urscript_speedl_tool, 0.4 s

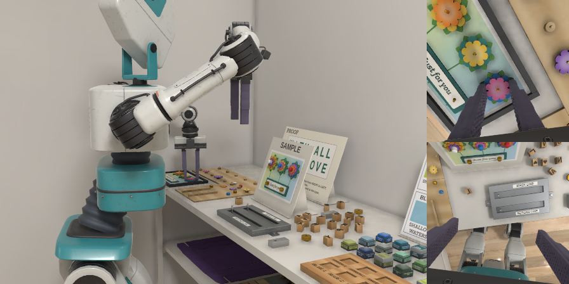R 80 144 1434, 0 100 0, 16 0 -99, 128. L -90 430 1873, 2 100 -2, 100 -2 5, 37. Base. Camera 448, 0 15 99, 100 0 0

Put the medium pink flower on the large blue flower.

speedl(in_tool([0.000, 0.000, 0.000, 0.00, 0.00, 0.00]), a=5) # right
rq_move(0) # right
speedl(in_tool([0.000, -0.001, 0.000, 0.00, 0.00, 0.00]), a=5) # left
rq_move(151) # left
set_base([0.000, 0.000, 0.000])
